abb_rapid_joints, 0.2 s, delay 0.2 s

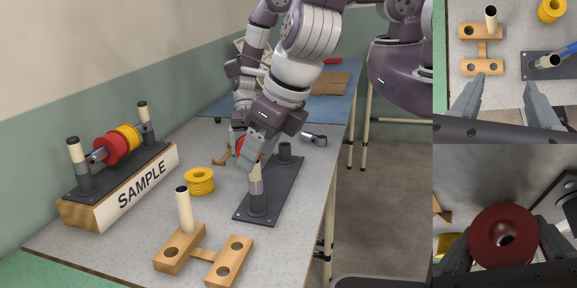R joints -2 73 5 83 -116 -47 25, 472 -24 45, -11 66 -74, -99 -17 -1, 81. L joints 36 32 0 129 74 23 49, 406 340 217, 39 -18 -90, -41 -91 1, 56. Torso joints 807. Base. Camera 341 853 476, 23 -88 -41, -97 -21 -10
T_ROB_R: MoveAbsJ [-2.3,72.7,5.5,82.8,-115.6,-47.5,25.1], vmax, fine, tool0;
T_ROB_R: g_MoveTo 80.9;
T_ROB_L: MoveAbsJ [36.5,31.9,-0.5,128.9,73.6,23.1,49.5], vmax, fine, tool0;
T_ROB_L: g_MoveTo 56.3;
Set_torso [807.3];
Set_base [0.0,0.0,0.0];

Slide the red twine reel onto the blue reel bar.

T_ROB_R: MoveAbsJ [-3.7,72.2,5.8,83.3,-114.0,-46.8,25.0], vmax, fine, tool0;
T_ROB_R: g_MoveTo 70.9;
Set_base [0.2,0.0,0.0];
